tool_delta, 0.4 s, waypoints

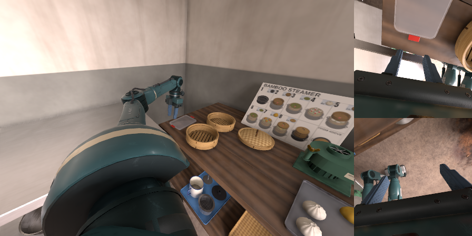R 458 280 -302, 0 100 0, 42 0 -91, 110. L -30 360 657, -12 99 -11, 66 -1 -76, 44. Base. Head 65 30. Camera 454, 0 50 87, 100 0 0

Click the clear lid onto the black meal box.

R500500500 L513500578500500500500
